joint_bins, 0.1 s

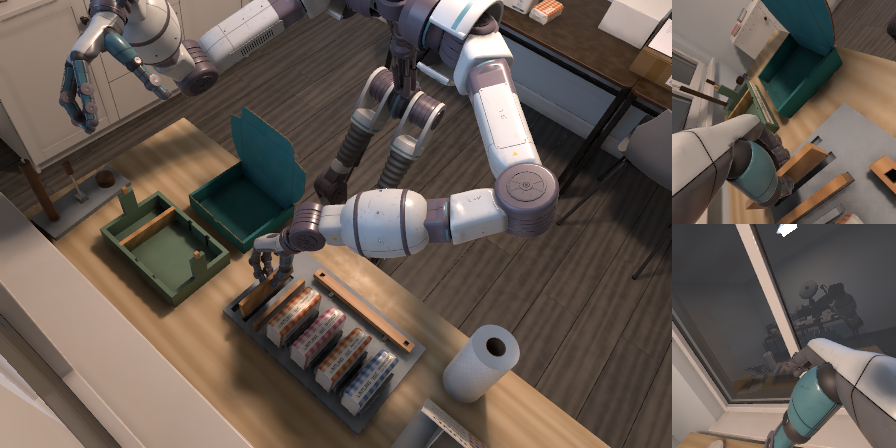R joints 81 18 -13 99 56 -82 55, 819 -56 589, 9 82 -56, 99 -2 13, 119, tips 21 -14 152, 30 130 154, 6 130 155. L joints 110 50 -112 107 81 -39 -38, 685 168 84, 32 22 -92, -2 97 23, 8, tips 22 -45 152, 33 -73 155, 9 -73 154. Torso joints 490. Camera 1156 614 1230, -51 -31 -81, -64 76 11

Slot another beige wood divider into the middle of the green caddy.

128 128 128 128 128 128 128 255 128 128 128 128 128 128 128 128 128 130 129 129 129 130 126 128 0 128 128 128 128 128 128 128 128 128 128
